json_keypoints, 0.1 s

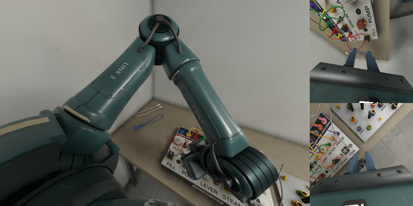R 350 -229 187, 24 -10 -97, -40 -92 -1, 22. L 326 95 185, 35 48 -80, -89 43 -14, 30. Base. Head 40 34. Camera 97 57 540, 63 53 -56, 64 -76 0
{"right": {"points": [320.8, -216.8, 302.6, 357.9, -209.5, 186.8, 341.2, -247.8, 186.6]}, "left": {"points": [283.9, 38.1, 281.7, 304.1, 105.9, 181.6, 348.5, 84.7, 188.6]}, "base": [0.0, 0.0, 0.000], "head": [0.700, 0.600]}

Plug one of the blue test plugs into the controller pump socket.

{"right": {"points": [320.9, -216.8, 302.4, 358.0, -209.6, 186.6, 341.4, -247.8, 186.4]}, "left": {"points": [304.4, 60.5, 280.6, 315.2, 121.8, 175.0, 362.8, 115.0, 187.7]}}
